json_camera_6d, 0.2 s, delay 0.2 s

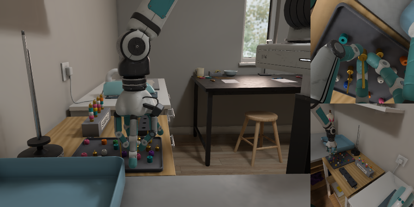R -48 109 615, 2 97 24, -95 -6 32, 9, tips 0 -12 146, 100 -32 140, 8 11 146, -7 10 146, -100 -32 140. Base. Camera 313, -2 -97 -24
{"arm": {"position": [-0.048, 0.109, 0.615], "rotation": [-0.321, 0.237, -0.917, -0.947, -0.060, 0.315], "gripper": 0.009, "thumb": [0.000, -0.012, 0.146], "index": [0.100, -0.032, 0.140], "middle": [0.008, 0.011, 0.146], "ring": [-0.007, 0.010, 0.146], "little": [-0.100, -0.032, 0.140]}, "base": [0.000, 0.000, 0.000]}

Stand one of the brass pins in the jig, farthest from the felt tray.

{"arm": {"position": [-0.047, 0.057, 0.700], "rotation": [-0.410, 0.230, -0.882, -0.912, -0.082, 0.403], "gripper": 0.000, "thumb": [0.000, 0.000, 0.139], "index": [0.100, -0.032, 0.141], "middle": [0.002, 0.003, 0.140], "ring": [-0.001, 0.002, 0.140], "little": [-0.100, -0.032, 0.141]}, "base": [0.000, 0.000, 0.000]}
